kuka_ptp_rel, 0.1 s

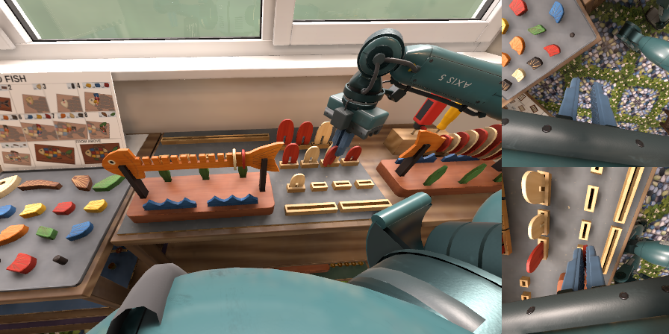R joints 123 85 -109 122 -81 100 -56, 337 -373 884, 0 0 -100, -100 -7 0, 5. L joints 115 70 -83 117 113 -113 -15, 343 310 990, 1 1 -100, -92 -39 -1, 17. Torso joints 243. Base. Head -24 45. Camera 104 -33 1173, 65 -29 -71, -41 -91 0

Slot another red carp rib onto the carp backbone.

R: PTP_REL {A1 1.68, A2 -3.07, A3 0.04, A4 -0.63, A5 2.23, A6 0.28, A7 -1.74}
R: GRIP(5.1)
